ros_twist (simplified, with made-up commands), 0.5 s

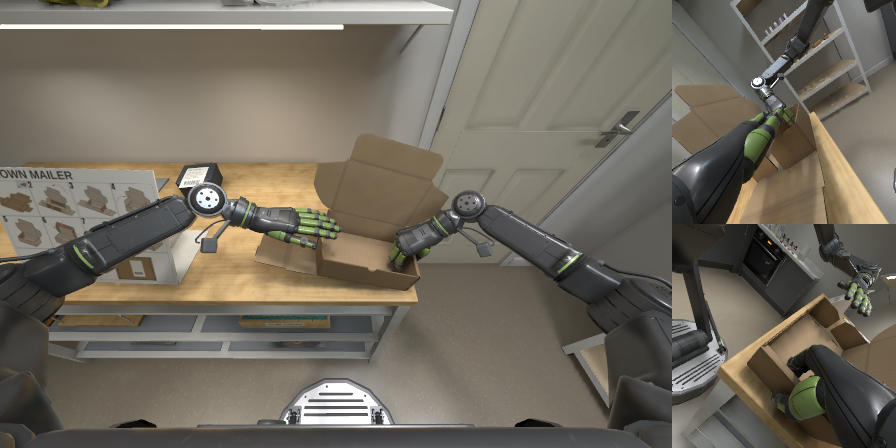R 432 -186 886, -3 13 -99, -22 97 13, 5, tips 17 34 124, 22 56 123, 6 53 122, -10 44 57, -22 42 51. L 421 86 976, -3 -35 -94, -7 94 -35, 29, tips 55 -104 74, 27 -144 97, 5 -153 102, -18 -145 97, -40 -123 85. Base. Head 0 48. Camera 102 0 1423, 67 0 -74, 0 -100 0

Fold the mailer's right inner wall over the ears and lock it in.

right_twist: {linear: {x: -0.004, y: 0.001, z: 0.004}, angular: {x: 0.00, y: 0.00, z: 0.00}}
right_gripper: {position: 0.000}
right_thumb: {thumb_x: 0.000, thumb_y: -0.004, thumb_z: 0.002}
right_index: {index_x: -0.002, index_y: -0.003, index_z: -0.001}
right_middle: {middle_x: 0.000, middle_y: 0.000, middle_z: 0.000}
right_ring: {ring_x: 0.000, ring_y: 0.000, ring_z: 0.000}
right_little: {little_x: 0.000, little_y: 0.000, little_z: 0.000}
left_twist: {linear: {x: 0.000, y: 0.000, z: 0.000}, angular: {x: 0.00, y: 0.00, z: 0.00}}
left_gripper: {position: 0.029}
left_thumb: {thumb_x: 0.000, thumb_y: 0.000, thumb_z: 0.000}
left_index: {index_x: 0.000, index_y: 0.000, index_z: 0.000}
left_middle: {middle_x: 0.000, middle_y: 0.000, middle_z: 0.000}
left_ring: {ring_x: 0.000, ring_y: 0.000, ring_z: 0.000}
left_little: {little_x: 0.000, little_y: 0.000, little_z: 0.000}
cmd_vel: {linear: {x: 0.000, y: 0.000}, angular: {z: 0.000}}
head: {pan: 0.00, tilt: 0.00}
